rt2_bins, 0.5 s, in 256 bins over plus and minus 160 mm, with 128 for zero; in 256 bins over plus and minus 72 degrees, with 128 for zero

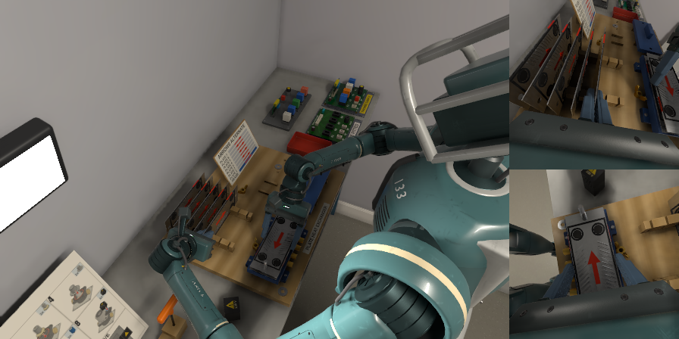R 360 32 75, -9 47 -88, 98 20 1, 76. L 522 143 81, 16 -78 -61, -98 -20 0, 3. Base. Camera 69 565 946, 41 -57 -71, -80 -60 2

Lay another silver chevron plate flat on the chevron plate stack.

0 128 128 126 128 128 128 44 128 128 128 128 128 128 255 128 128 128
